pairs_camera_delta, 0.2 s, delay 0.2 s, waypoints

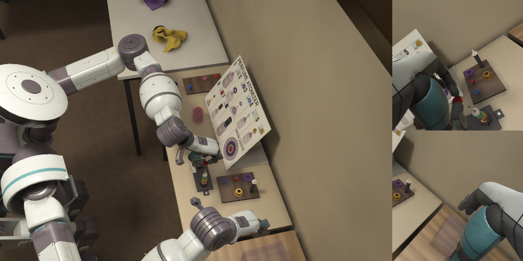R 129 321 1146, -3 59 81, 91 -31 26, 119, tips 21 -14 152, 30 130 154, 6 130 155. L 38 125 1446, 0 57 82, -97 20 -14, 5, tips 25 -39 134, 27 -73 136, 9 -55 80. Camera 1409, 3 -59 -81

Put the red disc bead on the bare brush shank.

R: position x=+0 y=-1 z=+0 rotation rx=+0.0 ry=+0.1 rz=+0.0 thumb thumb_x=+0 thumb_y=+0 thumb_z=+0 | L: position x=-1 y=+4 z=+5 rotation rx=-0.2 ry=+0.0 rz=+0.2 grip=-5 thumb thumb_x=+0 thumb_y=-2 thumb_z=-1 index index_x=+0 index_y=+4 index_z=-2 middle middle_x=+0 middle_y=+0 middle_z=+0
